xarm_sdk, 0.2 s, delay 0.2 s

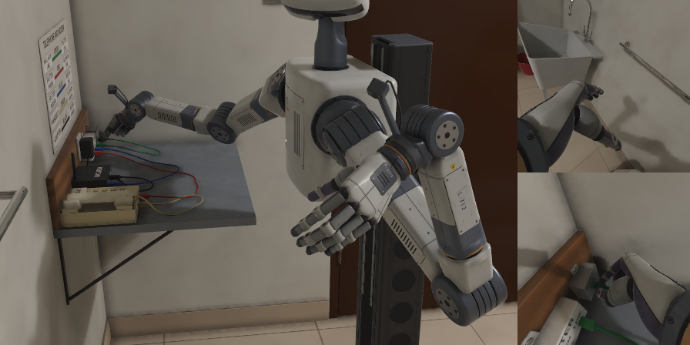R 572 -827 837, 68 -7 -73, -10 -100 0, 1, tips 16 36 124, 16 58 125, 7 45 63, -10 43 56, -22 42 51. L 241 501 1098, 72 -39 -57, -43 -90 8, 96, tips 15 12 123, 21 -106 124, 4 -106 125, -13 -107 122, -28 -104 102. Base. Camera 488 1359 1499, -19 -92 -35, -98 21 -2
right.set_servo_cartesian([571.7, -827.4, 836.7, -179.9, -42.9, -5.7])
right.set_gripper_position(8)
right.move_thumb(15.7, 35.6, 123.7)
right.move_index(15.7, 58.2, 125.5)
right.move_middle(7.0, 44.6, 62.8)
right.move_ring(-9.8, 42.7, 56.2)
right.move_little(-21.6, 41.9, 51.2)
left.set_servo_cartesian([241.1, 501.3, 1097.7, 172.2, -54.6, -19.2])
left.set_gripper_position(850)
left.move_thumb(15.0, 12.0, 123.1)
left.move_index(21.1, -105.6, 124.2)
left.move_middle(4.0, -106.2, 125.3)
left.move_ring(-12.6, -106.9, 121.5)
left.move_little(-28.1, -104.4, 102.2)
base.move(0.0, 0.0, 0.0)

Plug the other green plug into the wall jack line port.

right.set_servo_cartesian([570.5, -826.8, 836.0, -179.8, -43.0, -5.6])
right.set_gripper_position(43)
right.move_thumb(15.0, 32.0, 124.0)
right.move_index(16.7, 61.7, 125.9)
right.move_middle(6.9, 44.6, 62.6)
right.move_ring(-9.9, 42.8, 56.3)
right.move_little(-21.2, 41.9, 51.3)
left.set_servo_cartesian([241.5, 501.5, 1097.6, 172.2, -54.5, -19.2])
